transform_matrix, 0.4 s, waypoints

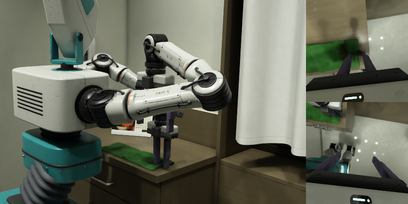R 244 -239 1086, 0 0 -100, 0 -100 0, 128. L 446 -77 856, 0 0 -100, 0 -100 0, 40. Camera -615 -1120 1405, 68 71 -20, 72 -69 2
right matrix: 1.000 -0.002 0.001 0.244 -0.002 -1.000 0.001 -0.239 0.001 -0.001 -1.000 1.086; gripper: 0.128
left matrix: 1.000 0.001 0.005 0.446 0.001 -1.000 0.000 -0.077 0.005 0.000 -1.000 0.856; gripper: 0.040

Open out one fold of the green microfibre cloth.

left matrix: 1.000 0.001 0.004 0.446 0.001 -1.000 -0.001 -0.084 0.004 0.001 -1.000 0.857
